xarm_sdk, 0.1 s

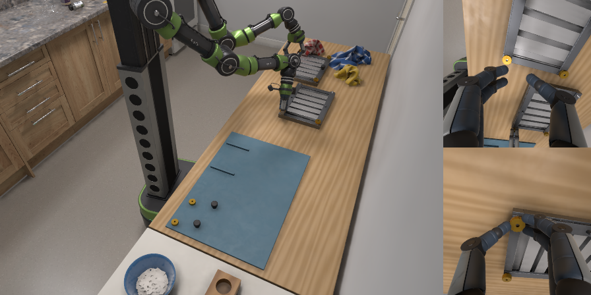R 548 104 906, 1 2 -100, -5 100 2, 17, tips 0 -18 144, 12 16 145, -12 15 146. L 541 476 998, 0 -1 -100, 100 -4 0, 30, tips 0 24 145, 12 -23 146, -12 -23 147. Base. Camera 610 -1236 1904, -19 69 -69, 96 27 0
right.set_servo_cartesian([548.4, 103.6, 906.2, 179.0, 0.5, -177.1])
right.set_gripper_position(113)
right.move_thumb(0.0, -18.4, 144.1)
right.move_index(11.5, 15.8, 145.2)
right.move_middle(-11.5, 15.3, 145.6)
left.set_servo_cartesian([540.6, 476.2, 997.7, 179.9, 0.3, 87.7])
left.set_gripper_position(200)
left.move_thumb(0.0, 24.0, 145.4)
left.move_index(11.5, -22.7, 146.5)
left.move_middle(-11.5, -23.0, 146.6)
base.move(0.0, 0.0, 0.0)

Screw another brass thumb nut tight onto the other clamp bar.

right.set_servo_cartesian([548.5, 102.4, 907.0, 179.7, 0.2, -189.1])
right.set_gripper_position(117)
right.move_thumb(0.0, -19.4, 144.1)
right.move_index(11.5, 16.8, 145.2)
right.move_middle(-11.5, 17.3, 145.6)
left.set_servo_cartesian([541.1, 476.5, 997.2, 179.9, 0.4, 87.7])
left.set_gripper_position(201)
left.move_thumb(0.0, 23.4, 145.4)
left.move_index(11.5, -22.3, 146.4)
left.move_middle(-11.5, -23.1, 146.5)
